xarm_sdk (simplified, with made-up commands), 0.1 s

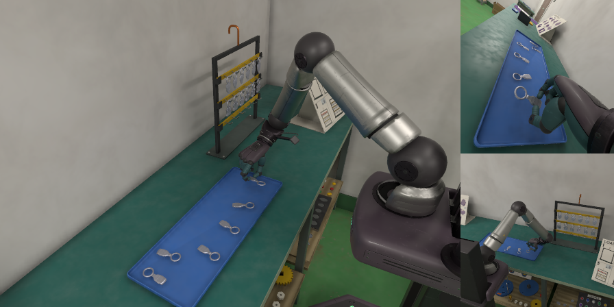R 510 -106 814, 5 22 -98, 35 91 22, 8, tips 18 31 106, 18 63 108, 6 45 63, -10 43 56, -22 42 50. Base. Camera 148 719 1496, 40 -74 -54, -89 -46 -1
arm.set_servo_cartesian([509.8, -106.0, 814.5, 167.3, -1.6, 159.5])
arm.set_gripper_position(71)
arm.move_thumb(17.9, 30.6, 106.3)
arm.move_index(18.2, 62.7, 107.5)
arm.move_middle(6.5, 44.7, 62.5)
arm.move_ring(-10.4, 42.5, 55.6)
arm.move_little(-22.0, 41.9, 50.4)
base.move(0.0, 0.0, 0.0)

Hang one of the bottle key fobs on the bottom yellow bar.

arm.set_servo_cartesian([520.8, -156.4, 826.7, 158.7, -9.3, 141.0])
arm.set_gripper_position(0)
arm.move_thumb(18.3, 39.0, 102.7)
arm.move_index(19.0, 53.7, 103.5)
arm.move_ring(-10.6, 42.8, 55.3)
arm.move_little(-21.4, 41.4, 50.7)
base.move(-0.2, 0.2, 0.0)
